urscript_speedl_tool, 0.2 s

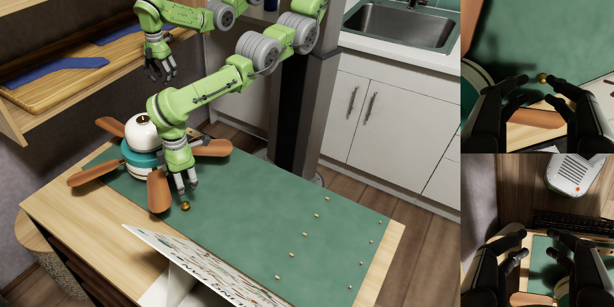R -267 648 1085, 0 100 0, 89 0 -45, 31, tips 18 -24 146, 18 23 146, -18 23 146, -18 -23 146. L -147 690 608, 1 100 1, 44 1 -90, 27, tips 19 21 147, 18 -21 146, -18 -21 146, -18 21 146. Base. Camera 786, -2 69 72, 100 3 0

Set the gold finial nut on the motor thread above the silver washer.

speedl(in_tool([0.000, 0.000, 0.000, 0.00, 0.00, 0.00]), a=5) # right
rq_move(192) # right
set_thumb([0.000, 0.000, 0.000]) # right
set_index([0.000, 0.000, 0.000]) # right
set_middle([0.000, 0.000, 0.000]) # right
set_ring([0.000, 0.000, 0.000]) # right
speedl(in_tool([-0.017, 0.054, 0.123, -0.01, -0.01, 0.54]), a=5) # left
rq_move(201) # left
set_thumb([0.000, 0.000, 0.000]) # left
set_index([0.000, 0.000, 0.000]) # left
set_middle([0.000, 0.000, 0.000]) # left
set_ring([0.000, 0.000, 0.000]) # left
set_base([0.000, 0.000, 0.00])
